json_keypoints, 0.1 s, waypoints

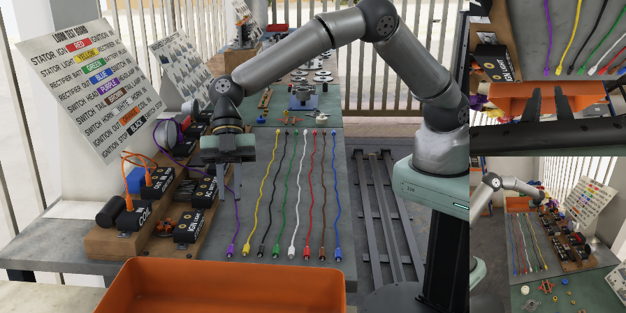R 712 -99 92, 43 49 -76, -75 66 0, 20. Base. Camera 1241 560 527, -59 -71 -39, -75 65 -5
{"arm": {"points": [660.5, -158.5, 183.1, 727.4, -112.7, 92.4, 697.4, -86.1, 92.6]}, "base": [0.0, 0.0, 0.000]}

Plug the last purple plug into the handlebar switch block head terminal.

{"arm": {"points": [657.9, -143.0, 138.4, 735.7, -98.4, 56.2, 708.5, -69.0, 56.1]}, "base": [0.0, 0.1, -0.001]}
